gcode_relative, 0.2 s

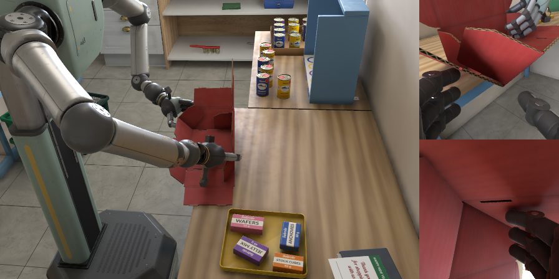R 534 -75 838, 39 72 -58, -92 35 -19, 50, tips 0 -38 145, 23 26 143, 0 30 146, -23 30 146. L 373 160 813, 74 -66 -14, -67 -70 -23, 64, tips 0 42 145, 23 -40 147, 0 -40 147, -23 -40 147. Base. Camera 647 -1095 1642, -13 80 -58, 99 12 -5

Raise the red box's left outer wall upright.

T1 G91 G1 X0.0 Y0.0 Z0.0 A0.0 B0.0 C0.0 S46.8
T2 G91 G1 X4.7 Y-10.1 Z8.0 A7.9 B-6.1 C-3.2 S64.2
